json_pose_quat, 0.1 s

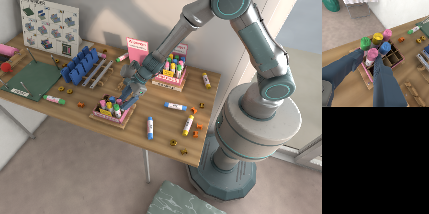R 651 204 95, 49 48 -73, 71 -70 2, 31. Base. Camera 293 681 827, 18 -56 -80, -94 -34 2
{"arm": {"position": [0.651, 0.204, 0.095], "rotation": [0.134, -0.856, -0.362, -0.345], "gripper": 0.031}, "base": [0.000, 0.000, 0.000]}

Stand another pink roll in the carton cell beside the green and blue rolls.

{"arm": {"position": [0.651, 0.204, 0.096], "gripper": 0.037}}
